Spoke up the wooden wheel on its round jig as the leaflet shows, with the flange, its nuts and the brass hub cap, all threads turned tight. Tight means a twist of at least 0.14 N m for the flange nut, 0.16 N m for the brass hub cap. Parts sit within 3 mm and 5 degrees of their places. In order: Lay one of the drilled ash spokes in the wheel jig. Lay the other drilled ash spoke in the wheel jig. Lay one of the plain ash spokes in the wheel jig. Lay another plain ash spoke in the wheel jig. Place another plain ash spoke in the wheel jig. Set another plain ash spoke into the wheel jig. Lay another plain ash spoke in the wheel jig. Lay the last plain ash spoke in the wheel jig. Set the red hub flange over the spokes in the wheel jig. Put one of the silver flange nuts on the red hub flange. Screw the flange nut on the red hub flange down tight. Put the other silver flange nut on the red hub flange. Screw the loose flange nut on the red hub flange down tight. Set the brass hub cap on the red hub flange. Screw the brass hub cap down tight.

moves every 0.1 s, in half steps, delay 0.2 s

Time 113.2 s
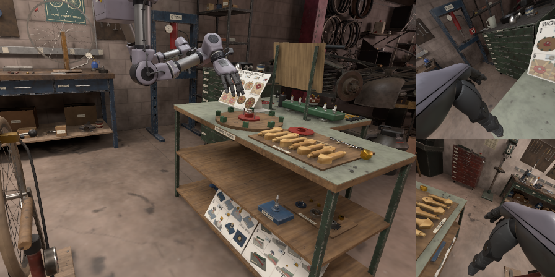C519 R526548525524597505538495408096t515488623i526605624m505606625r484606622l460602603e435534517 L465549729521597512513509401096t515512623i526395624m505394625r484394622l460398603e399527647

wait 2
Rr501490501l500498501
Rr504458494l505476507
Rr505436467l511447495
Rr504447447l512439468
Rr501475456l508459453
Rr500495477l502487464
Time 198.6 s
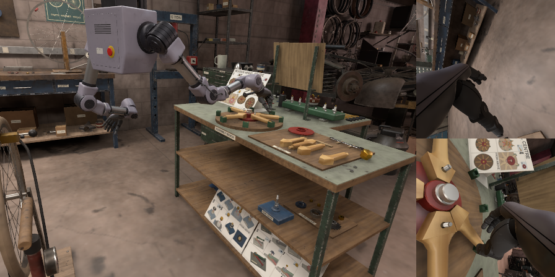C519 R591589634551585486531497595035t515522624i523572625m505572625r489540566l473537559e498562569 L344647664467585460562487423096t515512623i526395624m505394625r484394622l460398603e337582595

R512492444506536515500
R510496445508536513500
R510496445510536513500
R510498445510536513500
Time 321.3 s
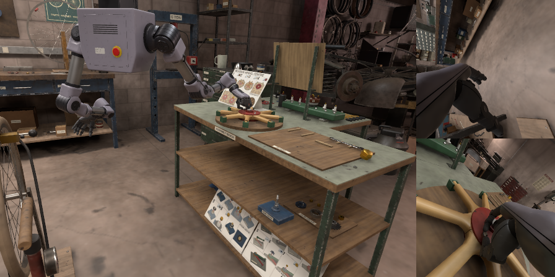C519 R558598654509599487582485444004t514533608i522560610m505543566r489540559l473537553e486563607 L305647647483585451585487448096t515512623i526395624m505394625r484394622l460398603e322582580

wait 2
R500502500497454506500
R502502502493406513500
R502504498492382515500t501501501i500501500m500500503r500500503l500500502
R502502498492380515500m500500504r500500504l500500503
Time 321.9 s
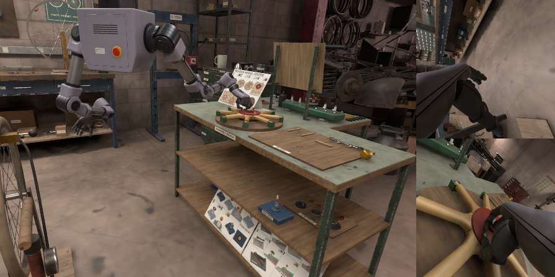C519 R558598655508599488588487454007t514530608i522560610m505543566r489540559l473537553e486565605 L305647647483585451585487448096t515512623i526395624m505394625r484394622l460398603e322582580

R502500502492378515500t501501501
R502500502492378515500
R502500502494378515500t500501500
R502502502494378517500
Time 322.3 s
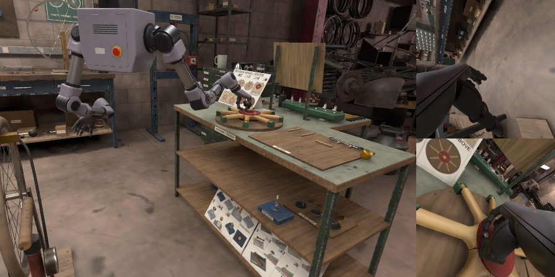C519 R558598654508599487594497535006t515531608i522561610m505543569r489540562l473537556e491573584 L305647647483585451585487448096t515512623i526395624m505394625r484394622l460398603e322582580

R500502500494378517500
R500502500496386515500i500501501
R500500500499426510500i500502501
Rt501501500i500499501m500500505r500500504l500500503
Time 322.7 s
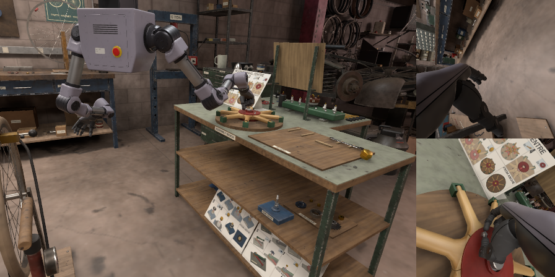C519 R559598655508599488534509594005t515532608i522560609m505543570r489540562l473537556e507566570 L305647647483585451585487448096t515512623i526395624m505394625r484394622l460398603e322582580

R498502500500494502500t501505500i500495500
Rr500500503
Ri499496500
Rt501502498i500498498m500500499r500500499
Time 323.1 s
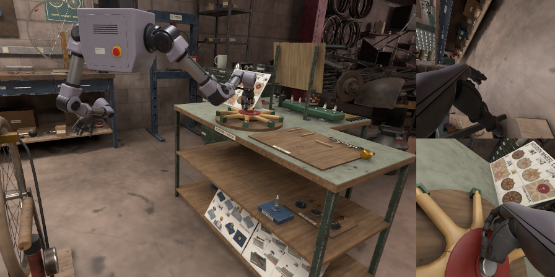C519 R559598655508599490501510600003t515533608i522560610m505543573r489540565l473537559e512561570 L305647647483585451585487448096t515512623i526395624m505394625r484394622l460398603e322582580

Rt501503497i500497497m500500497r500500498l500501498
R500502498500508500500t501504498i500495497r500500497l500500498
R500502498504548496500m500500497r500500497l500500497
R500502496505592489500m500500497l500500498
R498502496508614485500t501505498i500494497m500500497r500501498
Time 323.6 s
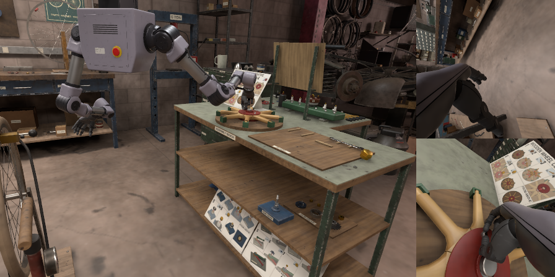C519 R559598655507599490503510599001t516535608i522558609m505543572r489540564l473538558e512561570 L305647647483585451585487448096t515512623i526395624m505394625r484394622l460398603e322582580

R496502496510622485500t501506498m500500497r500501498l500501498
R496502496508620485500
R496502498508620485500t501507498i499492496m500501498r500501497l500501498
R496502500506620483500
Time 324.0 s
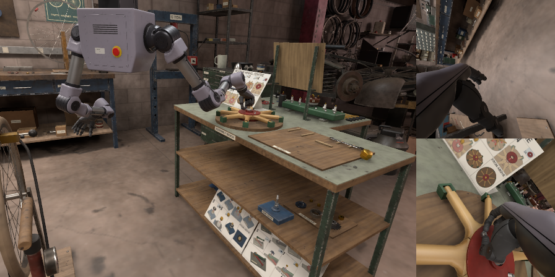C519 R559598654508599490569502572001t515535608i522558610m505543569r489541561l473538556e499570573 L305647647483585451585487448096t515512623i526395624m505394625r484394622l460398603e322582580

R496502500506622483500t502509496i499491495m500501497l500501498
R494502503506622485500r500501498
R496502502506616485500t502508497i499493496
R496500502503572490500t501503499i500498499m500500501r500500499l500500501
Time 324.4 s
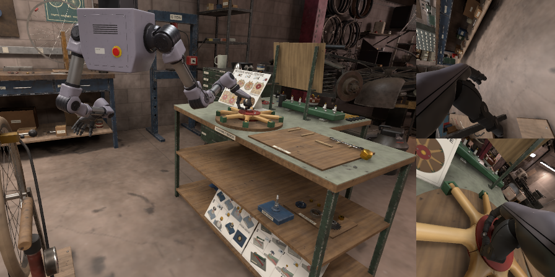C519 R558598654508599489600491496001t514535608i522557609m505544566r488542559l473539553e487571592 L305647647482585451585488448096t515512623i526395624m505394625r484394622l460398603e322582580

R498500502501530494500t501500500i500501500m500500502r500499501
R500500500500506498500t501499500
Rt501498500i500501500
Rt501498500i500501500
